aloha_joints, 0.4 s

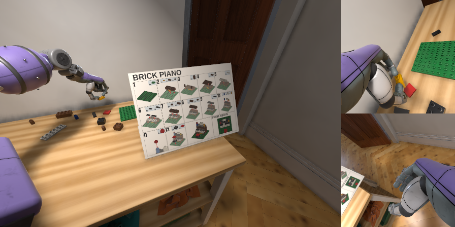R joints 108 74 -37 91 -70 91 -118, 507 -316 271, -14 82 -56, 86 -19 -48, 37, tips 15 21 124, 24 73 125, 6 72 125, -10 40 66. L joints 90 96 -52 74 100 -55 -10, 460 644 104, 0 0 -100, -98 -22 0, 10, tips 17 -29 107, 18 -64 108, 6 -44 63, -10 -42 56. Torso joints 259. Base. Head 35 35. Camera 201 50 398, 67 47 -57, 57 -82 0
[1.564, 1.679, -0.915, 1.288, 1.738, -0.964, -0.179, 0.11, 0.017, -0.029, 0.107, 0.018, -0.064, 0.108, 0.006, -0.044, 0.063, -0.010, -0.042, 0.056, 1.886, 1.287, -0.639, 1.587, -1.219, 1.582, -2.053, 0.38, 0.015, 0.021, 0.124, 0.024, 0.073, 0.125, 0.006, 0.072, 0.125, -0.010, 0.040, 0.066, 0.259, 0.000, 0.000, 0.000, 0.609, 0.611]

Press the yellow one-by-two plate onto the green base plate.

[1.564, 1.680, -0.916, 1.288, 1.739, -0.962, -0.179, 0.00, 0.018, -0.034, 0.105, 0.019, -0.058, 0.106, 0.006, -0.044, 0.063, -0.010, -0.041, 0.057, 1.887, 1.284, -0.640, 1.583, -1.221, 1.585, -2.055, 0.38, 0.015, 0.020, 0.124, 0.024, 0.072, 0.126, 0.007, 0.073, 0.125, -0.010, 0.040, 0.066, 0.259, -0.019, 0.034, -0.118, 0.606, 0.611]
